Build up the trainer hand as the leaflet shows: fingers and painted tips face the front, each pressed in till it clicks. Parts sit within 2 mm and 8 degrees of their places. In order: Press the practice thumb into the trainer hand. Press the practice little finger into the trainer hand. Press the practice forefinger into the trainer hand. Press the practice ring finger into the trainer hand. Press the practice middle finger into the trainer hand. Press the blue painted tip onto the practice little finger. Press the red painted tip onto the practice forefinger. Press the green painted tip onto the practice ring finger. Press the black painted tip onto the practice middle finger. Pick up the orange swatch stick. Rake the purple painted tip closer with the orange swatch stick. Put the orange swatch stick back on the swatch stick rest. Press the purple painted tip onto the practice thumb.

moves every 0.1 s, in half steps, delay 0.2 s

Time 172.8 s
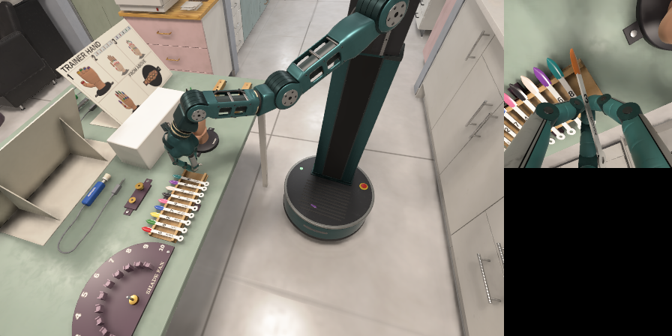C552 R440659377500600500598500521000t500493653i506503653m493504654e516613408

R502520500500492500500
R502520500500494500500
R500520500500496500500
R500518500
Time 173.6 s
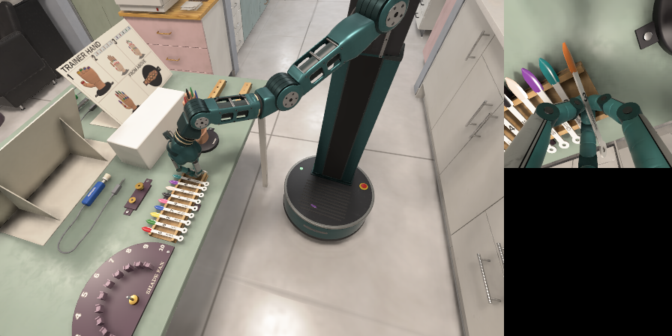C552 R440668377500600501596500528000t500493654i506504653m493504654e517616410

Rt500509495i491495494m511493493
Ri490494494m512493493
Rt500510495m513493492
Ri489494494m514492492
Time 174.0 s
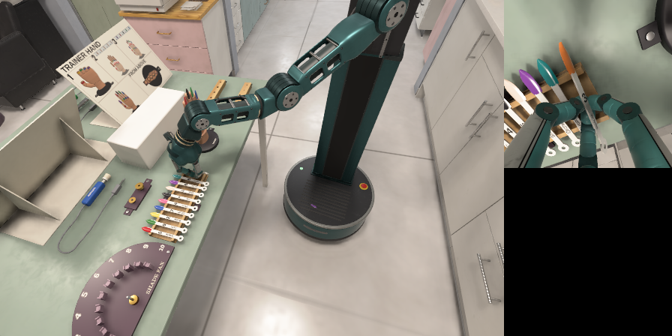C552 R440668377500600500596500528000t500493653i506504653m494504654e517616410

hold
Rm513492492
Rt500509495i491495494m513493492
Rt500507496i493496495m510494493
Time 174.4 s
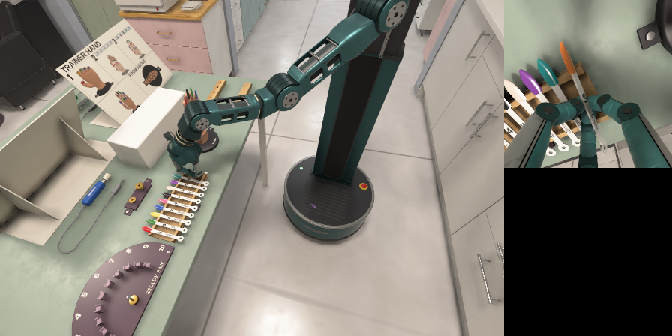C552 R440668377500600500596500528000t500494653i506503653m493504654e517616410

Rt500500498i499500497m503499496
Rt500493499i505503499m496503498
Rt500492499i506504500m494503499
Rt500494500
